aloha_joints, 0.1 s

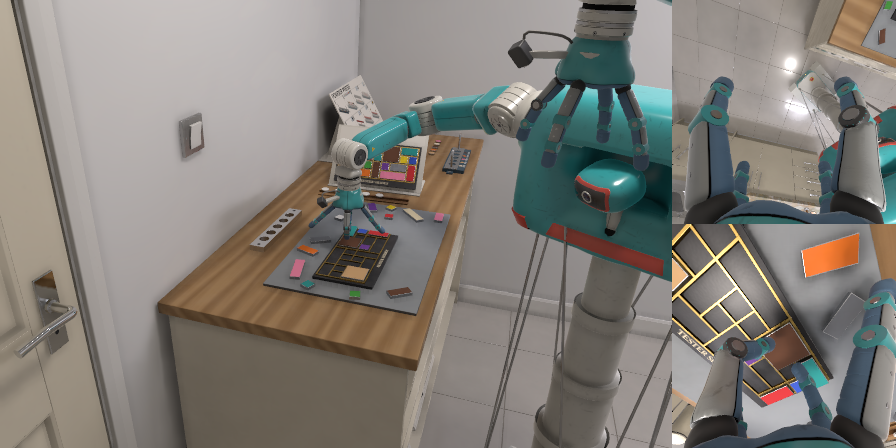R joints -33 70 18 109 -108 81 -39, 219 -592 59, 0 0 -100, -75 -66 0, 31, tips 0 -22 123, 96 0 108, 0 22 123, -91 0 113. L joints 123 29 -80 52 -60 109 -37, 480 58 501, 0 0 -100, 0 -100 0, 126, tips 0 73 123, 73 0 123, 0 -73 123, -73 0 123. Torso joints 547. Base. Camera 1136 318 695, -62 -65 -43, -73 69 2
[2.145, 0.508, -1.397, 0.901, -1.054, 1.895, -0.648, 1.00, 0.000, 0.073, 0.123, 0.073, 0.000, 0.123, 0.000, -0.073, 0.123, -0.073, 0.000, 0.123, -0.577, 1.228, 0.320, 1.895, -1.886, 1.421, -0.681, 0.24, 0.000, -0.022, 0.123, 0.096, 0.000, 0.108, 0.000, 0.022, 0.123, -0.091, 0.000, 0.113, 0.547, 0.000, 0.000, 0.000]

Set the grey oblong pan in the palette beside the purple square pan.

[2.145, 0.508, -1.397, 0.901, -1.054, 1.895, -0.648, 1.00, 0.000, 0.073, 0.123, 0.073, 0.000, 0.123, 0.000, -0.073, 0.123, -0.073, 0.000, 0.123, -0.490, 1.282, 0.263, 1.698, -1.825, 1.389, -1.006, 0.24, 0.000, -0.022, 0.123, 0.097, 0.000, 0.109, 0.000, 0.022, 0.123, -0.094, 0.000, 0.110, 0.547, 0.000, 0.000, 0.000]
